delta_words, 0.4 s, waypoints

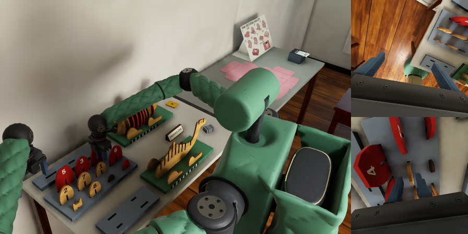R -316 1174 1233, 0 100 0, 81 -1 -59, 30. L -465 913 822, 0 100 0, 47 0 88, 110. Base. Camera 1296, 2 59 80, 100 -4 0

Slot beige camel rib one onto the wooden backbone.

R down 42 away 2 tipaway 0 L right 0 tipaway 0 B500500500
